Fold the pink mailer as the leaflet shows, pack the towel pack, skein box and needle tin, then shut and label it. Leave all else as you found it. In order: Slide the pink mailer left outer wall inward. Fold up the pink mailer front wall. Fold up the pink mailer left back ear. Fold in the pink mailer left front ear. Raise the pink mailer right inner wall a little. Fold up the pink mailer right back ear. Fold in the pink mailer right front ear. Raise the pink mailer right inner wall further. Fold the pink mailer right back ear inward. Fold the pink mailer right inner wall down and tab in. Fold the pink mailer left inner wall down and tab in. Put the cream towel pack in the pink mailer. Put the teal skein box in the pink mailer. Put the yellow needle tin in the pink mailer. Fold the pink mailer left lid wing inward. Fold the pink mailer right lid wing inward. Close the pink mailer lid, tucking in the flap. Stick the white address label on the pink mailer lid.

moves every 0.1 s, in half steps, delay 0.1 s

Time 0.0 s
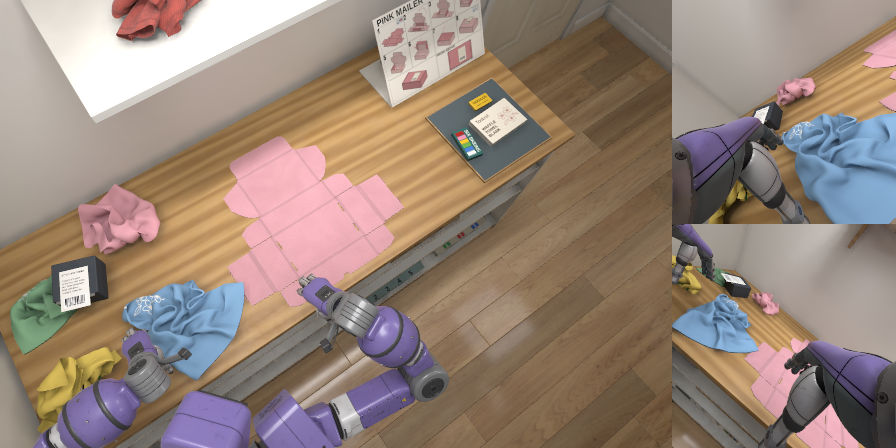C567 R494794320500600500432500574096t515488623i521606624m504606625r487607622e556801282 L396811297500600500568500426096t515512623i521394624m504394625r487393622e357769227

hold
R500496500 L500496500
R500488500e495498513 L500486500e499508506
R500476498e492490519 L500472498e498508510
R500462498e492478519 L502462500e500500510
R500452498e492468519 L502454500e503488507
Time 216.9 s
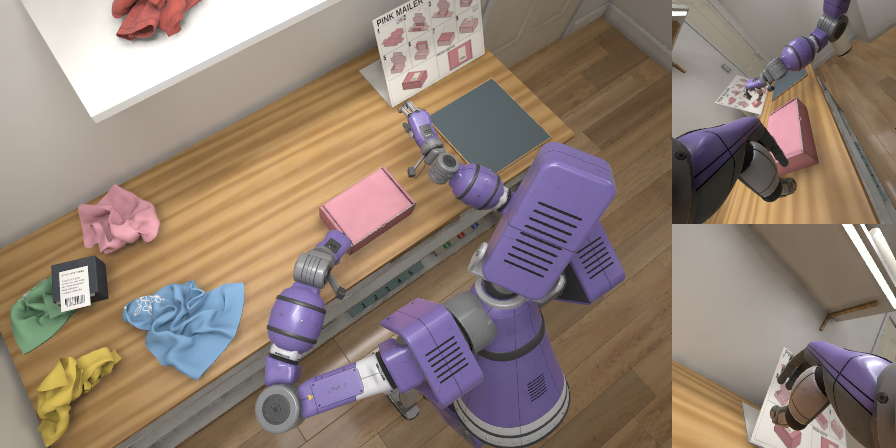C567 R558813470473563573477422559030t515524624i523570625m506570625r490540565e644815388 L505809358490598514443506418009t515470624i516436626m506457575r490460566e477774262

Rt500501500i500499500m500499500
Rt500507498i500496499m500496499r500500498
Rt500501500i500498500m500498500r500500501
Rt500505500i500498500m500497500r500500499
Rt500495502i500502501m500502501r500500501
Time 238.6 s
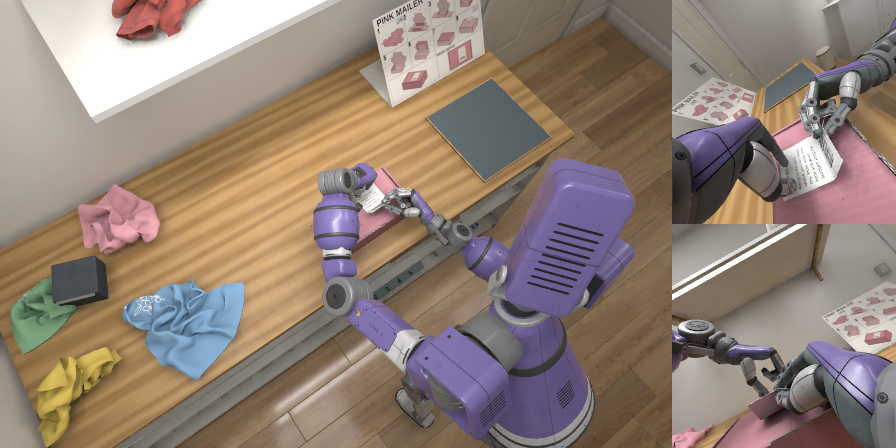C567 R542823402402520505495454589000t515544623i524554625m506556625r490543556e652832338 L526826415501600506430505429009t515470624i516436626m506457575r490460566e512788325

L502522500
L500518500
L500514500
L500512500i499500500
hold
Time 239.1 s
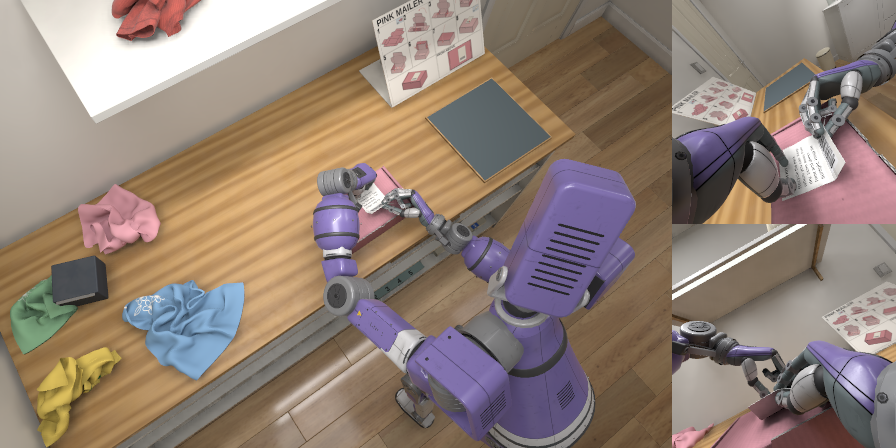C567 R542824402402520505495454589000t515544623i523554625m506556625r490543556e652832338 L526826415501600506430505429009t515471624i516436626m506457575r490460566e513788325

Lt500500501
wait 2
Lt500501501
hold
L503506497
Ri499495498m499495497 L504496489
L511492476t501502500
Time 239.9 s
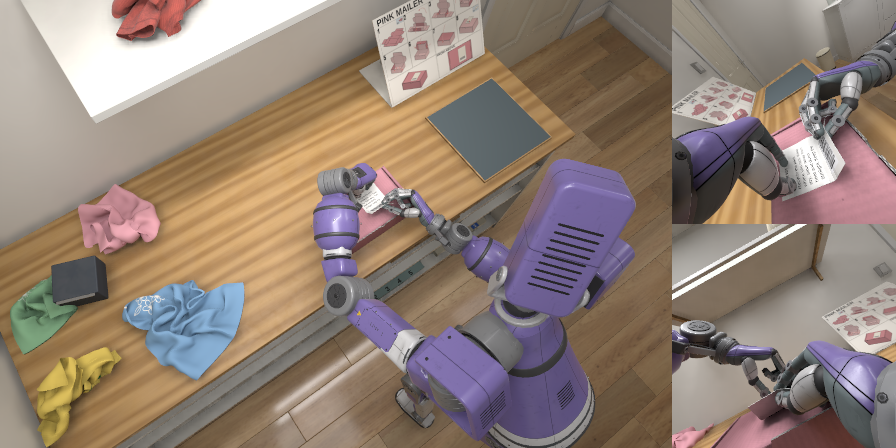C567 R542824402402520505495454589000t515544623i523554625m506556625r490543556e652832338 L526826414501600505430505429009t514470625i515436626m506457575r490460566e512788324

L517492461502498500500
L518504463t500500499
L511514478
L506518493
L502520498
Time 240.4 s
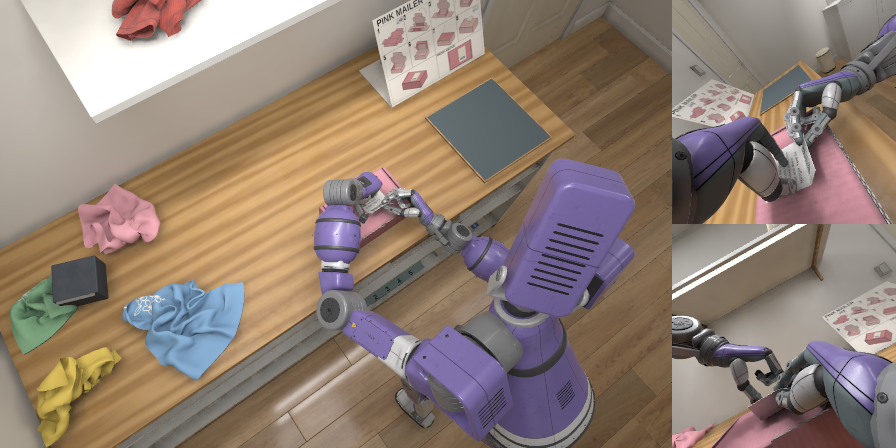C567 R542824402402521505495454589000t515544623i524554625m505556624r490543556e652832338 L530826407501600506430505428010t515471624i515436626m506457575r490460566e509793317

L502520498
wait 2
Rt500504499i499496499m500497499 Lt501499501
Rt500501500i500499500m500499500
R500500502t500499500i500501500m500501500
R500500502t500498500i500501500m500501500 Lt502499500i500500499
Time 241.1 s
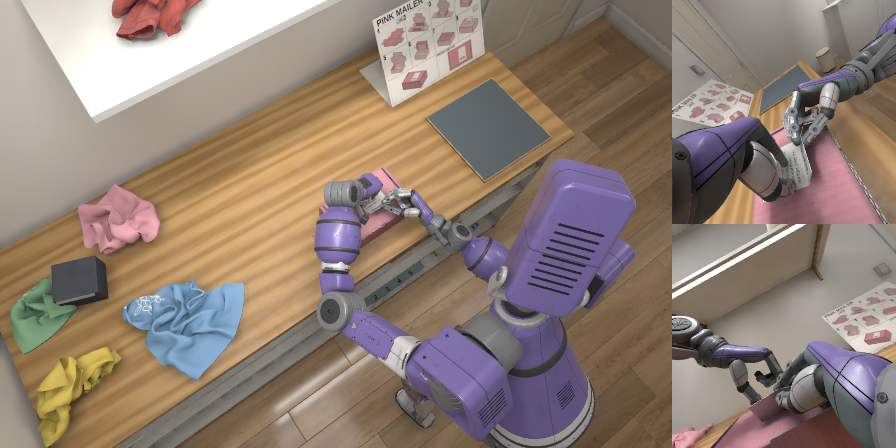C567 R542824402402521505495454589000t515544623i524555625m506557625r490543556e652832338 L530826407501600506430505428009t514471625i515436626m506457575r490460566e509793317

Rt500497500i500502500m500502500 L500520500
hold
Rt500497500 Lt503500500i500499500
Rm500500499 Lt503500501i500499501
Rt500495500i500502499
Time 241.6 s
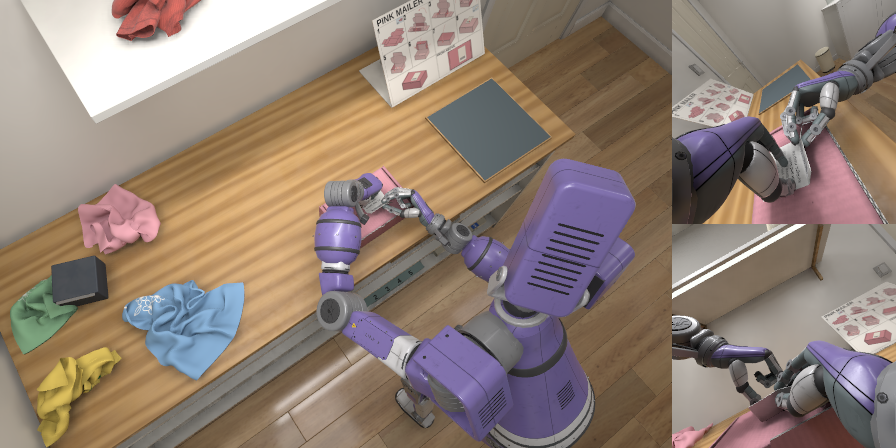C567 R542824402402521505495454589001t515542623i524557625m506559625r490543556e652832339 L530826407500600506430505428009t514470624i515436625m506456575r490460566e509793317

Rt500494501i500503500m500501500r500499503
R500500502
Rr500499503
R500498502498500500500t500496500i500503500m500502500r500499503
R503496503491500494500t500496500i500503500m501503500r500499505 Lt504500501
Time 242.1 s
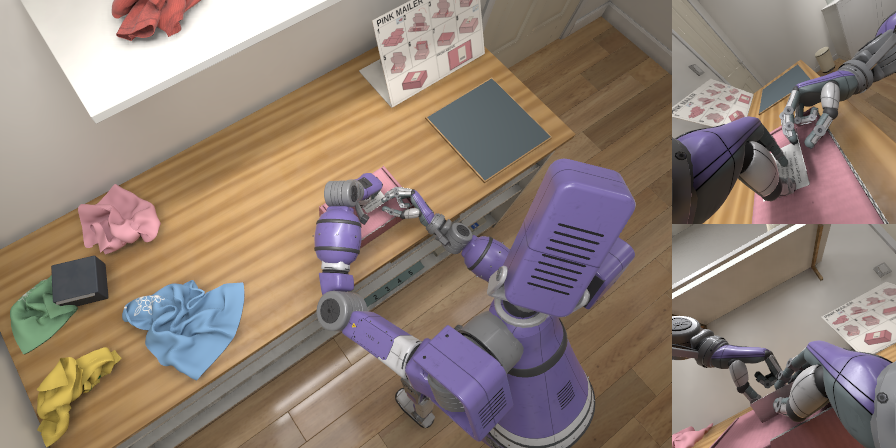C567 R542824402402521505495454589011t515535624i524560625m506561625r490542559e653832339 L530826407500600506430505428009t514470625i515435626m506456575r490460566e509793317

R507494504482500488500t500496500m501503500r500499505 Lt504501500
R513496499479500485500t500495500i500503500m501504500r500499504
R514498491477498483500i500503500m500504500r500500503e548464580
R514498483479498483500t501497500i500503500r500500502e536468559
R514496481483500486500
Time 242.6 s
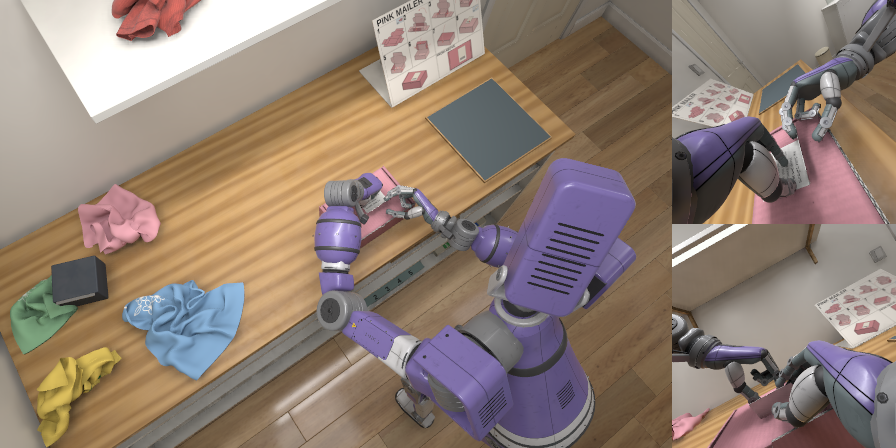C567 R545823400406533500490471595023t515529624i524565625m506568625r490540565e665824359 L530826407500600506430505429010t515470624i515435626m506456575r490460566e509793317

R511498488490500492500m500499500
hold
Rm500499500
Lt504501501
hold
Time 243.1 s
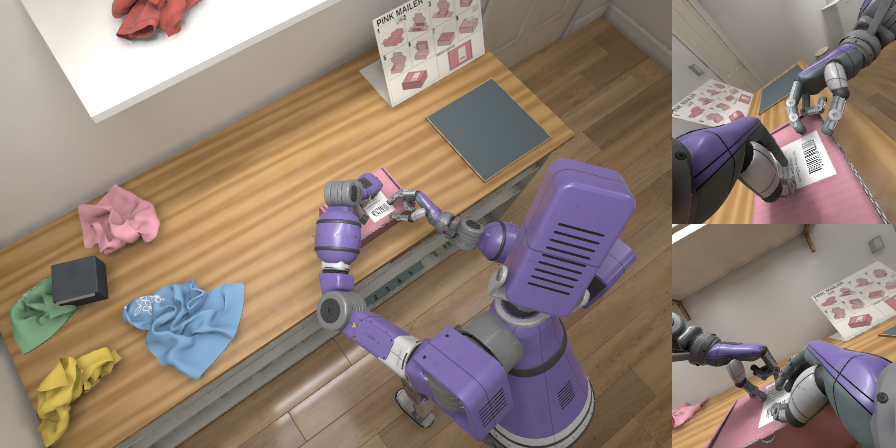C567 R547823399407537498489476596023t515528624i524566625m506567625r490540566e667822362 L530826407500600506430505429010t515471624i515435626m506456575r490460566e509793317

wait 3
R534478522t500496500i500503500m500503500e540462541 Lt504501501
R571456542500502500500i500504500e579422572 L502516498
R585452553502508500500t500495500i500505500m500504500e582418555 L508504500
R576462555503514503500e564442516 L519490498
R570466556505516503500t500496500i500503500m500503500e551460493 L538486477
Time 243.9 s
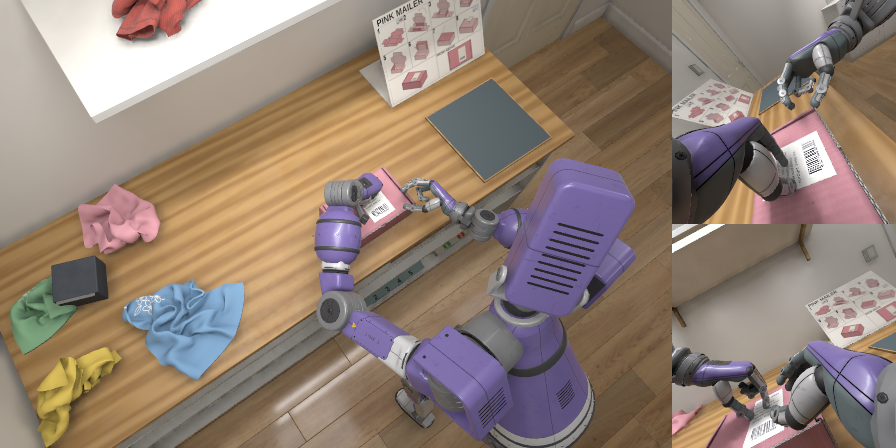C567 R560815407407536502493475597032t515524624i524570625m506570625r490540566e682808372 L531826407500600506430504429010t517471625i515435626m506456575r490460566e509793317

R570468556505518503500i500503500m500503500 L550490458t499500500
R572468556505520503500t500496500i500503500m500504500 L541506462t497499500
R574468557505520503500 L520514482t497499499
R572470556505518503500t500496500i500503500m500503500 L505520495
R568470556505518503500m500502500e530476476 L503520497
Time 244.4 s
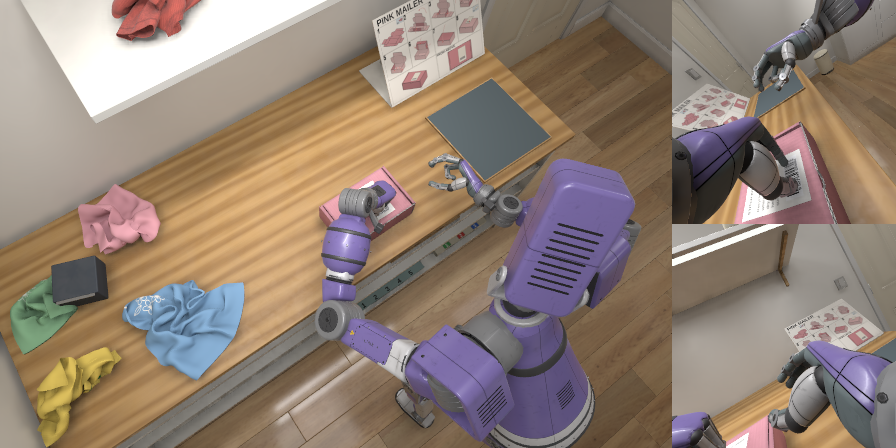C567 R578806422408534518508471595041t515519624i524574625m506575625r490540566e693798369 L539826401501600506430505428010t516471625i515435626m506456575r490460566e508797312

R543480536
R517494514502506500500
hold
Lt501501501
L500512500
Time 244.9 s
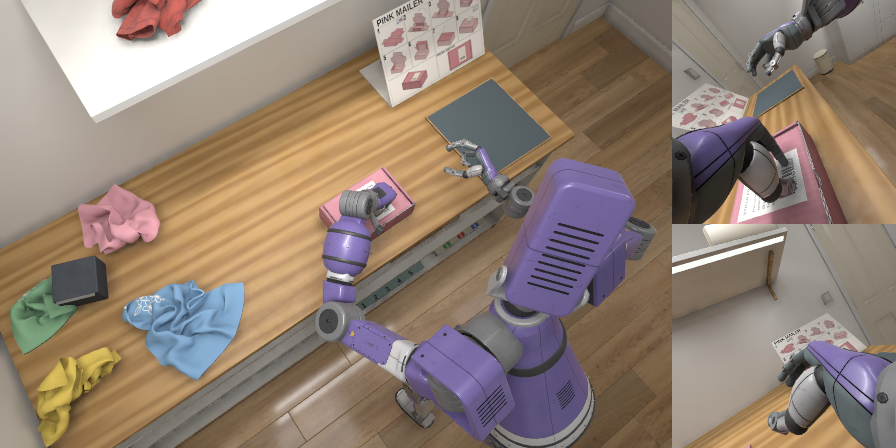C567 R586803428409532525515469594045t515517624i524576625m507577625r490540566e695796366 L539827400501600506430505428009t514470624i515435626m506456575r490460566e508797312

hold
hold
L500478500t502502501
L493446496t502505501i500498500
L461436481t501504500
L427458460t500501500
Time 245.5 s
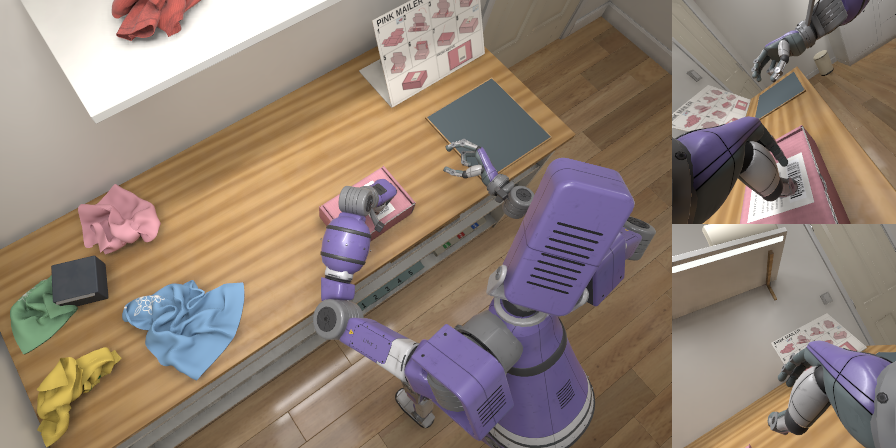C567 R586803428409532525515469594045t515517624i524576625m507577625r490540566e695797366 L537819399501600506430505429013t516474625i515434626m506456575r490460566e505794312

L405472449t499503500i500496500
L405474449t499501500i499498500
L406474451t499506500i499494500
L406474451t500501500i500499500
L405474449t500506500i500494500
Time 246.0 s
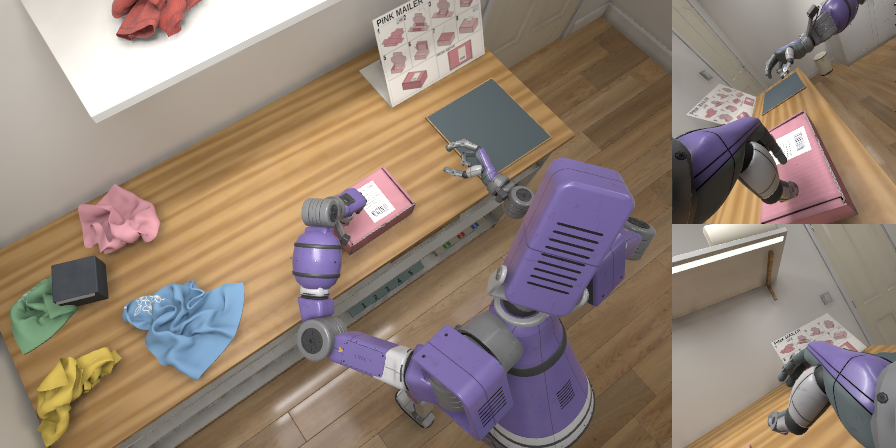C567 R586803428409532525515469594045t515517624i524576625m507577625r490540566e695797366 L512811386501600507430505429020t515478625i515429626m506456575r490460566e496789299

L407476449t500500499i500499500
L405476449t500506500i500494500
L414478455t500506500i500494500
L445484472
L480494489
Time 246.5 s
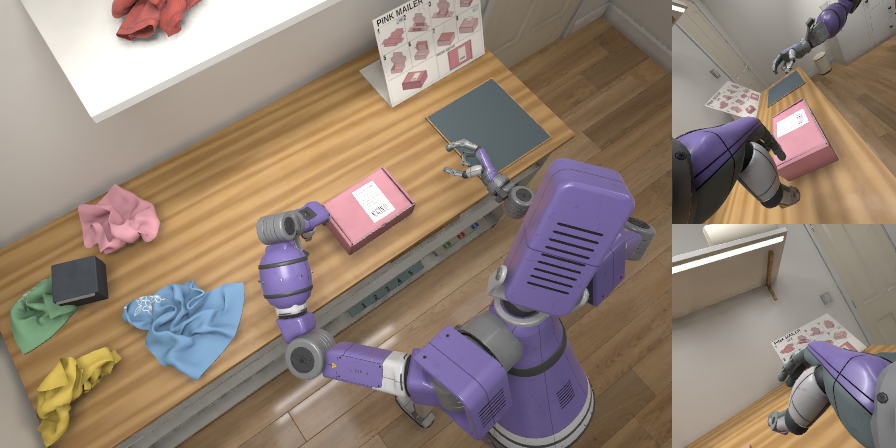C567 R586803428409532525515469594045t515517624i524576625m507577625r490540566e695797366 L491806374501600506430506429030t515484625i515422626m506456575r490460566e491783291

L498500498
hold
hold
hold
hold
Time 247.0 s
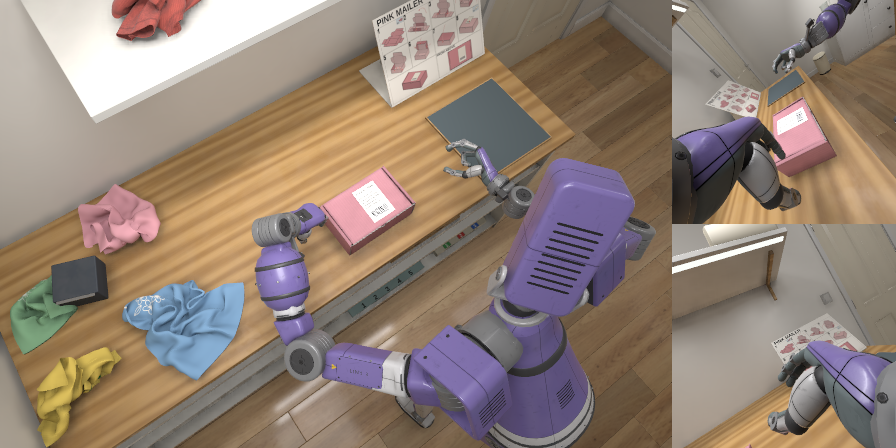C567 R586803428409532525515469594045t515517624i524576625m507577625r490540566e695797366 L490806374501600506430505429031t515485625i515421626m506456575r490460566e491783290

hold
hold
hold
hold
hold
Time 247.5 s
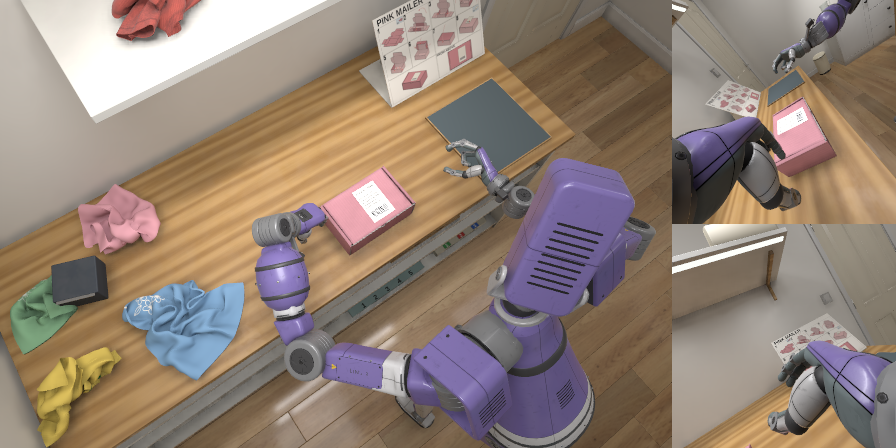C567 R586803428409532525515469594045t515517624i524576625m507577625r490540566e695797366 L490806374501600506430505429031t515485625i515421626m506456575r490460566e491783290

done
